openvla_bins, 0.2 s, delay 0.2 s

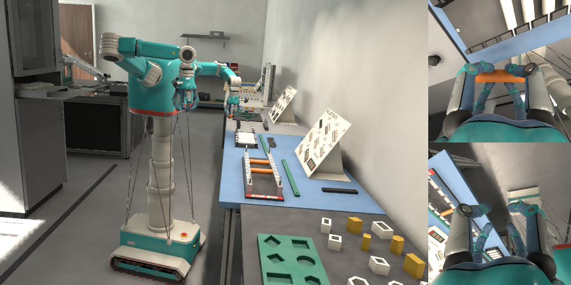R -119 -142 1411, -5 96 27, -34 -27 90, 42, tips 0 -28 123, 28 0 123, 0 27 123, -27 0 123. L 115 -174 2205, -7 96 27, 35 27 -89, 29, tips 0 21 122, 21 0 122, 0 -21 122, -21 0 122. Base. Camera 559, 6 -96 -27

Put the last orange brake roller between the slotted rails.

128 128 128 128 128 128 85 128 128 128 128 128 128 128 128 128 128 128 128 128 129 127 128 128 128 29 128 128 128 128 128 128 128 128 128 128 128 128 129 132 104
